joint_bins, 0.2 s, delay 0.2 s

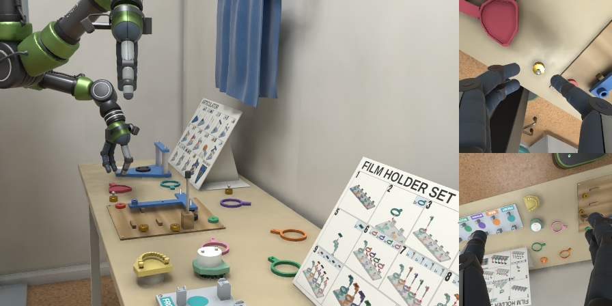R joints 38 -4 135 -35 -105 -138, 301 -471 392, 0 1 -100, 14 99 1, 126, tips 0 -75 146, 12 74 147, -12 74 147. L joints -24 -16 94 27 -50 131, 349 63 91, -2 5 -100, 49 -87 -6, 39, tips 0 29 145, 12 -28 146, -12 -28 146. Torso joints 831. Base. Camera 149 -1443 481, 34 91 -22, 94 -35 3

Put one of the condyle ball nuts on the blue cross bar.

128 128 128 128 128 128 255 128 128 128 128 128 128 128 128 128 127 128 127 128 130 128 80 128 128 128 128 128 128 128 128 128 128 128 128 128
